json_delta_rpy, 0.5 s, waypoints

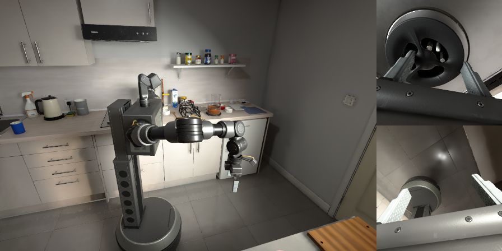R 564 -386 997, 0 0 -100, 0 -100 0, 110. L -186 871 951, 0 0 -100, -73 68 0, 82. Base. Camera 350 -1119 1618, -1 92 -40, 100 2 1

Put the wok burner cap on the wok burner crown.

{"right": {"position": {"x": 0.2, "y": -0.2, "z": 0.0}}, "left": {"position": {"x": 2.8, "y": 4.9, "z": 5.0}, "rotation": {"roll": 0.0, "pitch": 0.1, "yaw": -0.1}, "grip": 0.66}}
